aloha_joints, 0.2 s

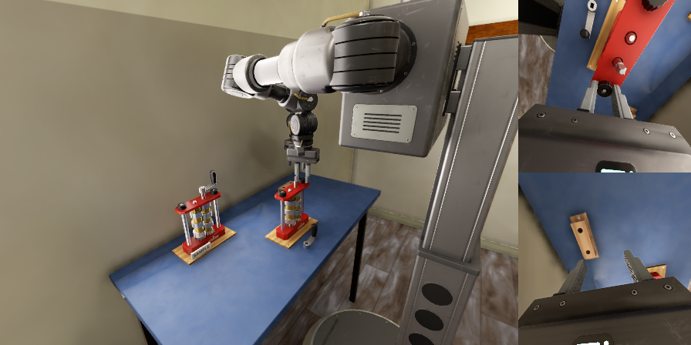R joints 91 27 -122 101 -58 -5 73, 491 -221 161, 0 1 -100, -100 1 0, 68. L joints 89 -9 -111 111 -70 -9 130, 341 -24 193, 0 0 -100, 98 20 0, 26. Torso joints 854. Base. Camera -82 706 553, 61 -70 -37, -76 -64 -5
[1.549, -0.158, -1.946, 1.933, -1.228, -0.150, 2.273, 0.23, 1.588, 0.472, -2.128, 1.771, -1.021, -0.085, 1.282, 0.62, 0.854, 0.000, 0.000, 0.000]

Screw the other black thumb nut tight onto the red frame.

[1.564, -0.165, -1.964, 1.933, -1.203, -0.142, 1.966, 0.14, 1.588, 0.473, -2.128, 1.771, -1.021, -0.085, 1.282, 0.62, 0.854, 0.000, 0.000, 0.000]
